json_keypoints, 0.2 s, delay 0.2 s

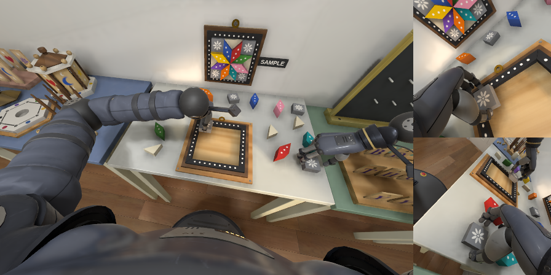R 383 -323 36, 0 0 -100, 6 100 0, 62, tips 15 7 125, 24 85 126, 6 84 126, -10 40 66, -21 39 60. L 485 63 51, -1 1 -100, -100 2 1, 28, tips 14 -16 124, 15 -75 125, 6 -45 62, -10 -43 56, -22 -42 51. Base. Camera 121 10 491, 56 8 -83, 14 -99 0
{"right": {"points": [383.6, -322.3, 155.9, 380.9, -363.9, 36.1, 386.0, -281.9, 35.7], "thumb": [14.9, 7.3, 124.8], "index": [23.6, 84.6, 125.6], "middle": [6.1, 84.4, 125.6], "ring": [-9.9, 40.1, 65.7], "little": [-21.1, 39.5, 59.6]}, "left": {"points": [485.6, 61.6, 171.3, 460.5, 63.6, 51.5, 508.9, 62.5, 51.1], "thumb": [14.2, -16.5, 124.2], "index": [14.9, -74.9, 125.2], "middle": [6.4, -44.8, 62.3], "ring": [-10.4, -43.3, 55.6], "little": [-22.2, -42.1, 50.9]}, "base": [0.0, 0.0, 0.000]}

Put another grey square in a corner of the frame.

{"right": {"points": [383.9, -322.0, 145.6, 381.5, -358.5, 25.8, 386.1, -286.6, 25.5], "thumb": [14.9, 10.3, 124.8], "index": [23.6, 77.8, 125.6], "middle": [6.3, 77.1, 125.7], "ring": [-10.0, 40.0, 65.6], "little": [-21.2, 39.5, 59.3]}, "left": {"points": [485.8, 62.8, 158.8, 468.7, 64.7, 38.9, 501.9, 64.0, 38.7], "thumb": [15.7, -29.1, 122.4], "index": [16.3, -61.9, 123.1], "middle": [6.4, -44.8, 62.2], "ring": [-10.6, -43.6, 55.4], "little": [-21.7, -41.7, 50.9]}}
